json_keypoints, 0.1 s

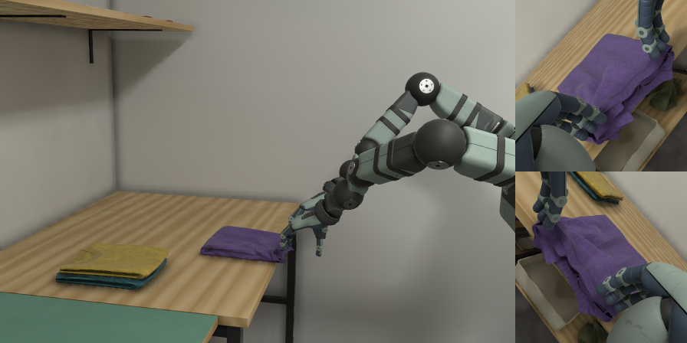R 606 -67 40, 9 18 -98, 97 21 12, 66, tips 12 0 104, 18 79 105, 3 79 105, -11 79 102. L 607 59 42, 7 -19 -98, -97 23 -12, 67, tips 12 1 104, 18 -78 105, 3 -79 105, -11 -79 102. Base. Camera 481 1357 497, 18 -96 -20, -98 -19 2
{"right": {"points": [596.2, -88.7, 157.8, 564.6, -75.7, 34.9, 648.3, -57.8, 45.5], "thumb": [12.4, -0.1, 104.2], "index": [17.8, 78.7, 105.1], "middle": [3.2, 78.7, 104.7], "ring": [-10.6, 79.2, 102.4]}, "left": {"points": [598.3, 82.0, 159.1, 565.2, 68.7, 36.6, 649.0, 49.2, 46.7], "thumb": [12.1, 0.5, 104.5], "index": [18.1, -78.4, 105.4], "middle": [3.1, -79.0, 105.1], "ring": [-10.7, -79.1, 102.4]}, "base": [0.0, 0.0, 0.000]}

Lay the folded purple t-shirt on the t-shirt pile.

{"right": {"points": [582.5, -93.3, 151.5, 565.1, -76.0, 26.3, 648.1, -59.8, 47.3], "thumb": [12.4, -1.0, 104.2], "index": [17.8, 79.5, 105.1], "middle": [3.2, 78.1, 104.7], "ring": [-10.5, 78.6, 102.4]}, "left": {"points": [584.5, 84.7, 152.9, 566.2, 67.2, 27.8, 648.9, 49.6, 48.5], "thumb": [12.2, -0.3, 104.5], "index": [18.1, -79.2, 105.4], "middle": [3.1, -79.2, 105.1], "ring": [-10.6, -79.1, 102.4]}, "base": [-0.1, 0.0, 0.000]}
